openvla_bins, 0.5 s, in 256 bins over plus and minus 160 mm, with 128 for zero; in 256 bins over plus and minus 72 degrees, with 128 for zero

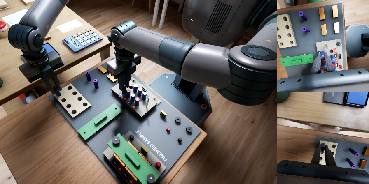R -351 -12 703, -7 57 82, 70 -55 45, 17. L -61 -24 712, -8 57 81, 71 -54 45, 17. Camera 662, 8 -57 -82

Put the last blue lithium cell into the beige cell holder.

129 128 128 128 128 128 0 127 134 136 128 128 128 0
